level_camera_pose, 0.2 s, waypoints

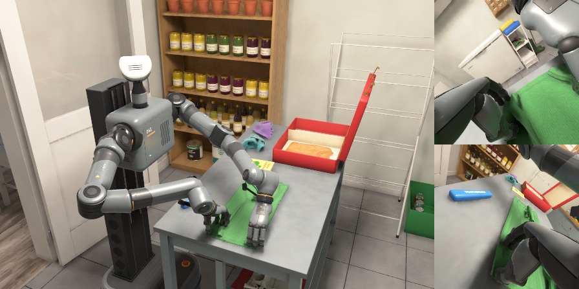R -25 928 1164, 1 100 2, 53 -2 85, 49, tips 16 14 123, 26 79 124, 6 81 124, -15 79 121. L 128 928 1094, -1 100 -4, 31 4 95, 50, tips 16 -14 123, 27 -80 124, 6 -80 124, -15 -79 121. Base. Camera 1748, -1 44 90, 100 2 0
R494732541501600502553498585049t500500500i500500500m500500500r500500500 L532732524499600496531504595050t500500500i500500500m500500500r500500500 B500500500

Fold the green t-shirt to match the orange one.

R494733542501600503553497585009t503531492i499483497m500491498r500495500 L532733524499600496531504595014t503471493i499515498m500509498r500504500
